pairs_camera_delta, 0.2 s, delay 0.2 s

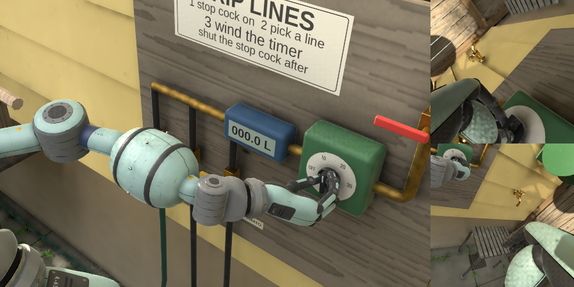R -130 224 559, -2 81 59, 99 -5 9, 96, tips 15 -12 123, 21 106 124, 4 106 125, -13 107 122. L 191 71 894, 64 -47 60, -73 -61 31, 5, tips 18 -36 124, 20 -59 126, 5 -54 125, -12 -50 122. Camera 1717, 2 -81 -59

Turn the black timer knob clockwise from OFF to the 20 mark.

R: position x=+1 y=+1 z=+0 rotation rx=+0.1 ry=+0.0 rz=+0.0 | L: position x=+1 y=+2 z=+0 rotation rx=+19.9 ry=-11.2 rz=+17.8 grip=-5 thumb thumb_x=+0 thumb_y=-37 thumb_z=-20 index index_x=+0 index_y=+27 index_z=-13 middle middle_x=+0 middle_y=+10 middle_z=-5 ring ring_x=+0 ring_y=+0 ring_z=+0
